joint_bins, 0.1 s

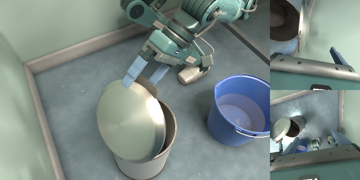R joints 92 -2 -87 69 -89 94 -109, 474 77 735, 0 0 -100, 0 -100 0, 110. L joints -7 9 26 125 20 -74 87, 431 400 607, 73 12 -68, 65 20 73, 110. Torso joints 138. Camera 567 655 1020, -23 -49 -84, -89 46 -2

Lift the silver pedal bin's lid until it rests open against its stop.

128 128 128 128 128 128 128 255 145 133 123 117 122 122 131 255 128
